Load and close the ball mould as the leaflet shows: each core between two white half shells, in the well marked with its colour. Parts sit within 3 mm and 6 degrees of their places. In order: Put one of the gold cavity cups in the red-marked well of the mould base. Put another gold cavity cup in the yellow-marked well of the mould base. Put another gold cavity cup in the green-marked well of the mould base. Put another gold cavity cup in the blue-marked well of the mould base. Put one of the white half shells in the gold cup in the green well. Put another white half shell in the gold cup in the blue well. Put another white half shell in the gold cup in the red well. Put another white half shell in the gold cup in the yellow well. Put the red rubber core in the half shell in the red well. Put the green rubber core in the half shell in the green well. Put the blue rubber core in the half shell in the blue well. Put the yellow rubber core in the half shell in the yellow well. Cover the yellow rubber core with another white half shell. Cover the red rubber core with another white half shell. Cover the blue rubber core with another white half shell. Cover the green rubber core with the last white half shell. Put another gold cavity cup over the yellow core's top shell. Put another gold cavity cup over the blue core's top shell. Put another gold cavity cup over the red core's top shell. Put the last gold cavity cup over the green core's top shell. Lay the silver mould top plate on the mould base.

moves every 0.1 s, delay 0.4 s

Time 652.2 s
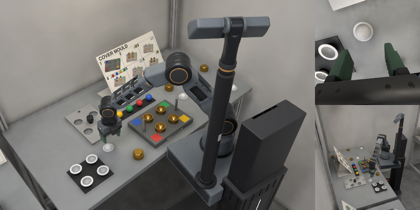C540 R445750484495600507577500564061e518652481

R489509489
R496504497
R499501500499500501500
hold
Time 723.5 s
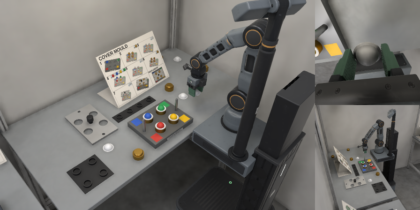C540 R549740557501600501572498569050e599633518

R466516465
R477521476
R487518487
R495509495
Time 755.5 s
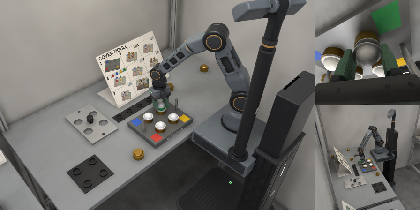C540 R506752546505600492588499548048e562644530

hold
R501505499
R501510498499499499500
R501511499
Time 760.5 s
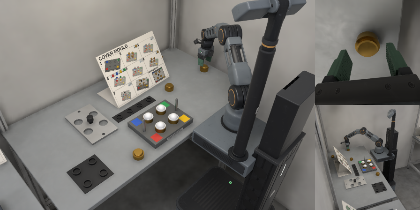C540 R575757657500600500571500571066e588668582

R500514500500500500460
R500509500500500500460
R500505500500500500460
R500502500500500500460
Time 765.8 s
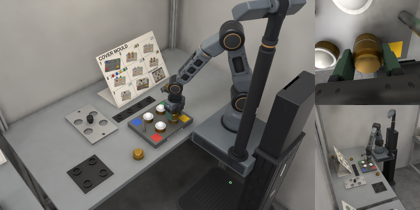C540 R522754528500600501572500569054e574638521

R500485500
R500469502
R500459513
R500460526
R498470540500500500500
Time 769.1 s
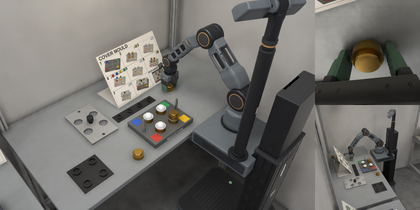C540 R518769604500600500572500570066e560658560

R500500500500500500490
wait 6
R498486495
R495472487
R489466472
R484470458
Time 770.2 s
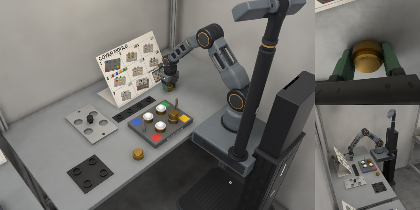C540 R518769604500600500572500570053e560658560

R480476450
R479480448
R479483447
R479485446
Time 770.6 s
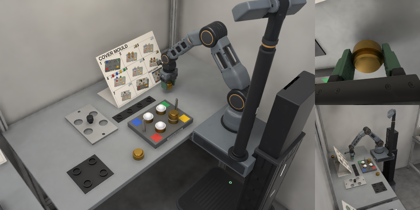C540 R515759596500600501572500569053e562653554

R479486445
R479488446
R478489446499500501500
R478490445
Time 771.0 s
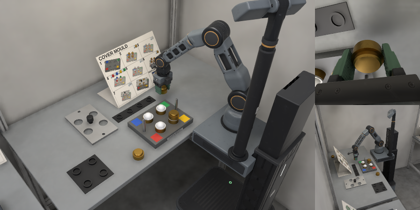C540 R507751574500600501572499569053e563647542

R478492446
R479494447
R483500456
R487503468499500500500
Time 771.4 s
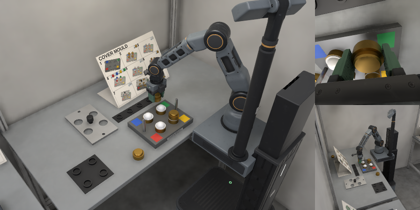C540 R498747552500600501572500569053e562644531

R492504483
hold
hold
hold
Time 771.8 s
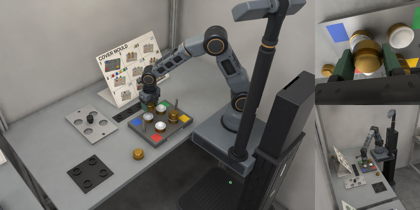C540 R491745532500600501572500569053e559644524

R501508500
R501517500
R501518501
R500513501
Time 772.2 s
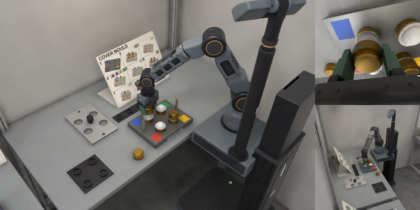C540 R489746529500600500572500569053e558645522

R500508500
R500505500500500500513
hold
hold
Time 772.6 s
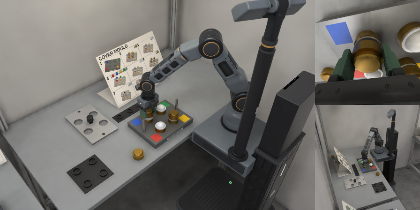C540 R490753529500600500572500569053e555647523

hold
hold
hold
R500487500
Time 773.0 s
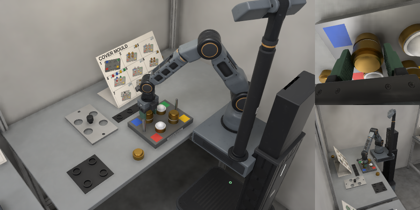C540 R490754529500600500572500569062e553648523

R500472499
R499460492
R498459483
R494468469
R492481458
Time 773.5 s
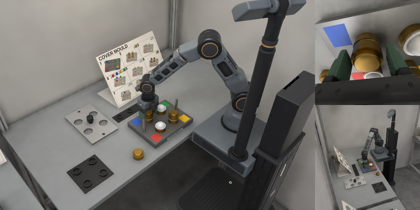C540 R490753529500600500572500569066e554648523

R491495452
R491505451
R491512451
R491516453
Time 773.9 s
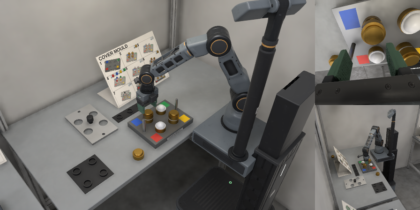C540 R488737522499600500572500569066e561643519

R491521454
R492524456
R492528458499499500500
R493531463
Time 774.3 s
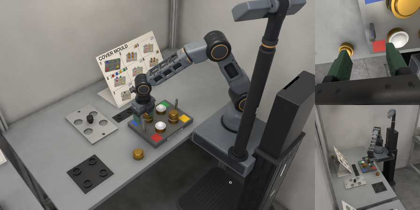C540 R485738502500600501572500569066e558645512

R495529475
R497524486
R499513495
R500505498
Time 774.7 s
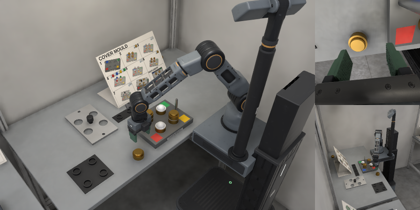C540 R482748483500600501572499570066e551652503

R500500500
hold
R500502501
R499512501500501500500
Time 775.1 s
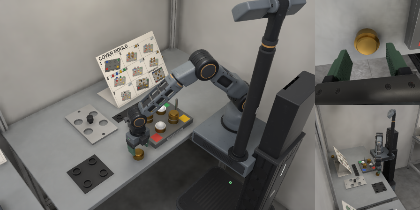C540 R480758476500600500571500570066e546658499

R499523501
R499525501
R500521501500500500460
R500512500500500500460
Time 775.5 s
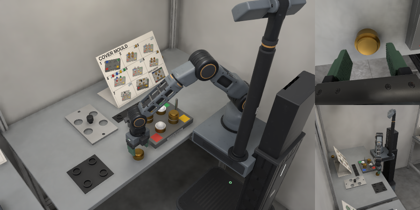C540 R480758476500600500571500570066e545658499

R500506500500500500460
R499502500
R500501500500500500460
R500500500500500500490
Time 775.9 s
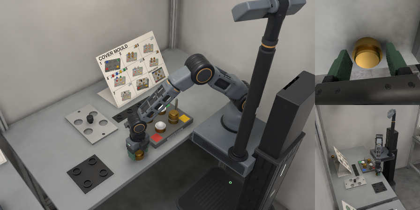C540 R480767476500600500572500569066e542662498

R500500500500500500490
R500500500500500500490
hold
hold
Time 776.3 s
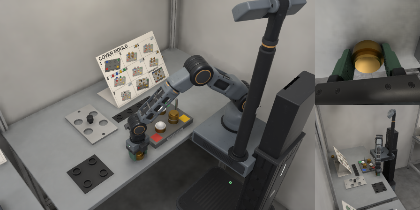C540 R480769476500600500572500569054e541663497

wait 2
R501487502
R504474506
R511465516
R520465527
R525469535
R527474538
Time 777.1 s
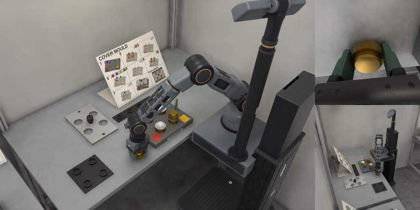C540 R480766476500600500572500569054e542663498

R528479539
R529481541
R529485541
R528489540
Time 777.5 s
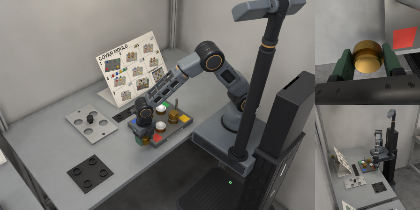C540 R488753488500600500572500569054e551651504

R523497532
R516502523
R509503512
hold
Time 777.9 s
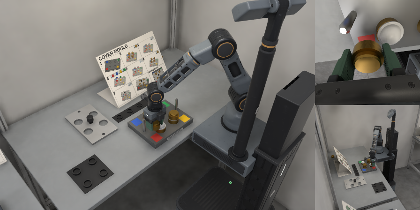C540 R500746505500600500572500569054e563642513

hold
hold
R499508500500499500500
R499517501
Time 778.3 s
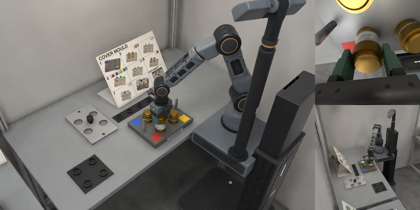C540 R506746513500600500572500569054e569640516

R500519500
R500513500
R501507500500500501500
R500505500500500501512
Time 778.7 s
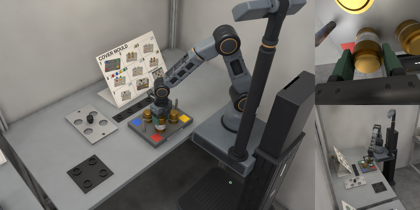C540 R505749513500600500571500570054e568640516

hold
hold
hold
hold
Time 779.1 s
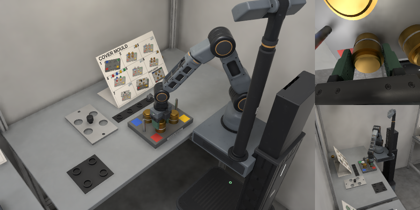C540 R505754513500600500571500570054e564642516

hold
hold
hold
R501484501499503499500
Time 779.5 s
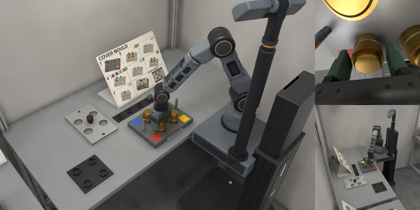C540 R505755513500600500571500570066e563642516

R501468502498507498500
R501457506497512498500
R501456511496517497500
R502459519496519497500
R502463526495519497500
R503471532495519497500
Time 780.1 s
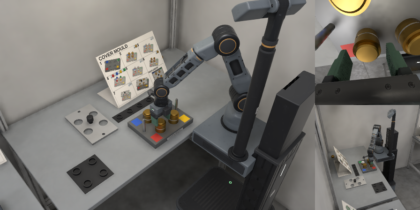C540 R506746513501600498576500565066e567640517

R502478536495519497500
R502484539495518498500
R502488540495518499500
R503492540495519499500
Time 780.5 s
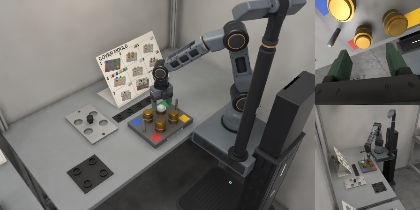C540 R506729522503600491591501542066e577637519

R502496540495519499500
R502498539495519500500
R502499540495519500500
R502499539495518500500
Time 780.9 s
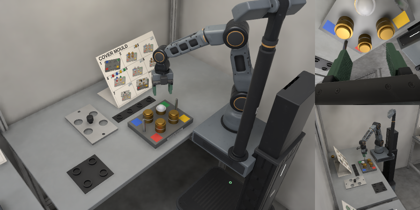C540 R507723538502598483599500516066e579636524

R501500538495518501500
R501500538495519501500
R502500538496519502500
R501500538496519502500
